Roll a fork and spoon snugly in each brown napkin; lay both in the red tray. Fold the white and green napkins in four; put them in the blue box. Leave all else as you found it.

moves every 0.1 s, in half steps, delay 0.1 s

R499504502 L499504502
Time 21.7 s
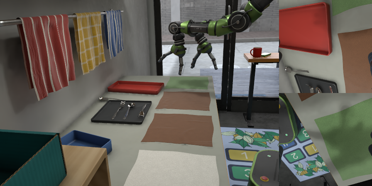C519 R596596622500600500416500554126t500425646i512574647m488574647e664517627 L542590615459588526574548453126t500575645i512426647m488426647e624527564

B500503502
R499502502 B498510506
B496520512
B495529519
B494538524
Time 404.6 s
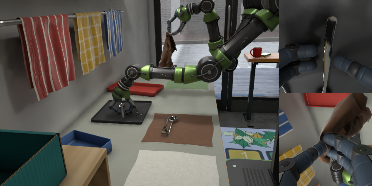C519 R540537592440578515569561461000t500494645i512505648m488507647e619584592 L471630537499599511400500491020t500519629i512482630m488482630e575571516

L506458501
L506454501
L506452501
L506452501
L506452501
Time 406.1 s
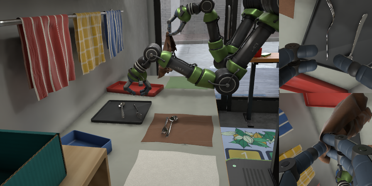C519 R540537592440578515569561461000t500494645i512505648m488507647e619584592 L493603532496595531401499489020t500519629i512482630m488482630e591585509

L583460485523500501500
L586464488523500503500
L590470491523500503500
L593476492525500502500
L593478494525500500500
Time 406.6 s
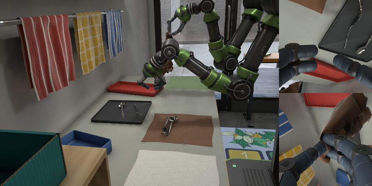C519 R540537592440578515569561461000t500494645i512505648m488507647e619584592 L511595529494588546401499489020t500519629i512482630m488482630e604591504

L593478494525500500500
L593478494523502501500
L593478494523502503500
L593478494523500503500
L593478494525500502500
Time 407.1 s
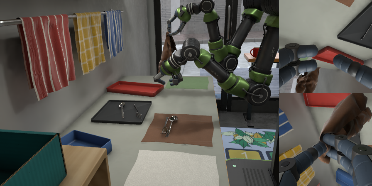C519 R540537592440578515569561461000t500494645i512505648m488507647e619584592 L530590527493579561401499489020t500519629i512482630m488482630e620596501

L589480495523500501500
L565486497516502500500
hold
hold
hold
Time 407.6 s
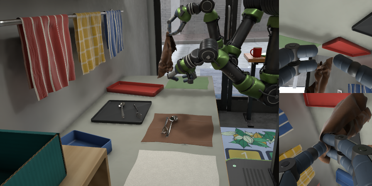C519 R541537592440578515569561461000t500494645i512505648m488507647e619584592 L543586526492571570401500489020t500519629i512482630m488482630e635598501

hold
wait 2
Lt500502503i500498503m500498503
Lt500514512i500487511m500486511
Lt500535518i500466518m500466518
Lt500548514i500457514m500456514
